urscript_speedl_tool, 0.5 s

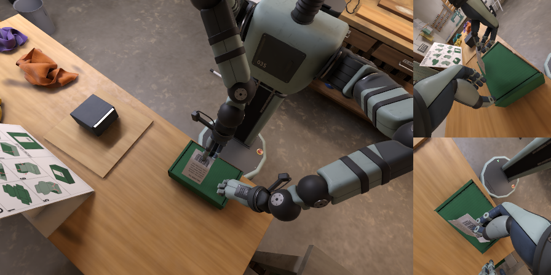R 67 644 248, -40 66 -63, 35 75 56, 0, tips 14 32 104, 21 38 104, 3 41 105, -11 38 102. L 153 649 140, 2 100 7, 90 1 -43, 36, tips 13 -15 105, 17 -64 105, 3 -63 105, -11 -64 102. Base. Camera 805, 10 89 44, 99 -11 0

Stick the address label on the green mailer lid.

speedl(in_tool([0.000, 0.058, 0.011, 0.00, 0.00, 0.00]), a=5) # right
rq_move(255) # right
set_thumb([-0.001, -0.002, 0.000]) # right
set_index([0.001, 0.003, 0.001]) # right
set_middle([0.000, 0.000, 0.000]) # right
set_ring([0.000, 0.000, 0.000]) # right
speedl(in_tool([0.005, -0.034, 0.006, 0.00, 0.00, 0.00]), a=5) # left
rq_move(143) # left
set_thumb([0.000, 0.000, 0.000]) # left
set_index([0.000, 0.000, 0.000]) # left
set_middle([0.000, 0.000, 0.000]) # left
set_ring([0.000, 0.000, 0.000]) # left
set_base([0.000, 0.000, 0.000])
